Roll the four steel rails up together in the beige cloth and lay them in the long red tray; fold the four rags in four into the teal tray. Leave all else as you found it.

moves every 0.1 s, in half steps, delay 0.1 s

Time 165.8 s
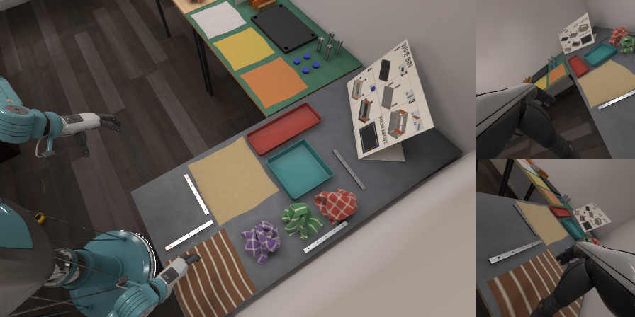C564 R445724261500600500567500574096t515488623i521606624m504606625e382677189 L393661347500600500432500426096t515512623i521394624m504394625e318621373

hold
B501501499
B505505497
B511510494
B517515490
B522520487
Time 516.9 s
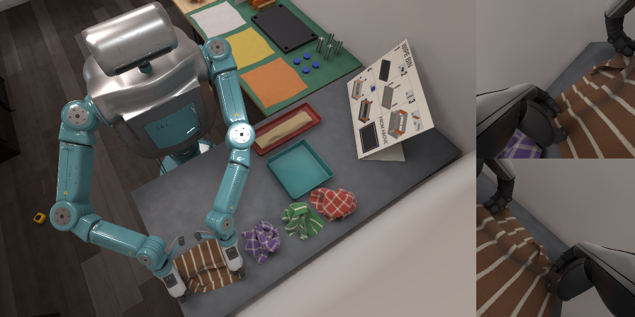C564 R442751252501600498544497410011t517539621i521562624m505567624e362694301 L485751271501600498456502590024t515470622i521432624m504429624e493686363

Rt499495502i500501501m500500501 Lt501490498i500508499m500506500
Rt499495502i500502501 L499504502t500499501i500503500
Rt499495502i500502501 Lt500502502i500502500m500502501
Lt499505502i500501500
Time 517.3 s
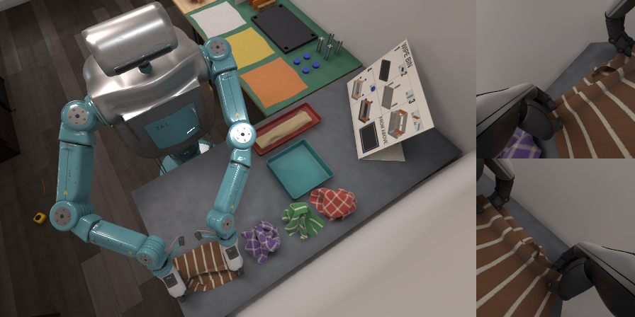C564 R442751252501600498544497410012t516536623i521562624m505565624e362694301 L485751271501600497457503590003t516456620i521440623m504437623e494686363

Rt500497501i500502501 Lt499506503i500500501m500500501
Rt500497501 Lt499506502i500499501
Rt500496501 Lt500505502i500498501m500499501
hold
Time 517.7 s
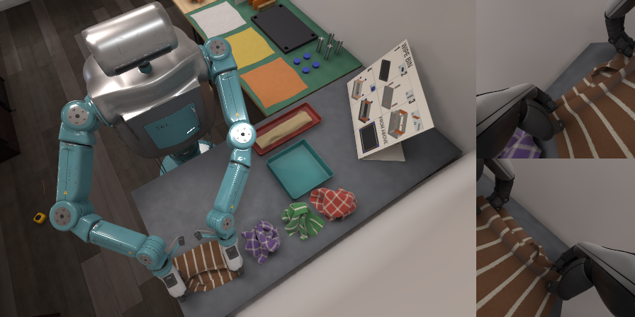C564 R442750252501600498544497410014t516535623i521562624m505565625e362694301 L485751271501600497457503590007t516461622i521440624m504438624e494686363

Lt500504501
Li500497501
Ri500502501 Lt500504501m500499501
hold
Lt500504501
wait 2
R500504500 L500504500t500503501
R500500500t500501500i500499500m500499500 L500502500i501500501m500501501
R500498500t501508498i500495499m500497500 L500498500t500499500i500501500m499500500
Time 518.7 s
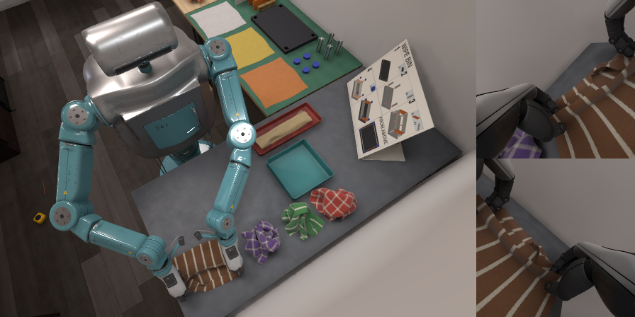C564 R442750252501600498544498410016t515533624i521563625m505565625e362694301 L485750271501600498456502590013t515466623i521438625m504438625e494686363

R500496500t501515495i500491497m500494498 L502498501t501492498i500505498m500502499
Rt501516495i500490497 L500498500t501488497i500507498m500504499
Rt501509497i500494498m500496499 Lt501491497m500503499
Rt501508497i500494498m500497500 Lt501493498i500505499m500503499
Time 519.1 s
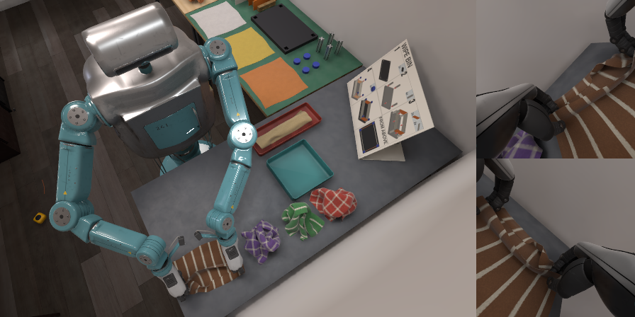C564 R442750252501600498544498410002t516542621i521557623m505561623e362694301 L485750271501600498456502590005t516460622i521442623m504439624e495686363

Rt501513495i499491497m500495499 Lt502485494i499510496m500506498
Rt501514494i499489496
Rt501516493i499488496m500495498 Lt502484493i499511496
R500500500t502516493i500487495m500495498 Lt502483493i500512496m501506498
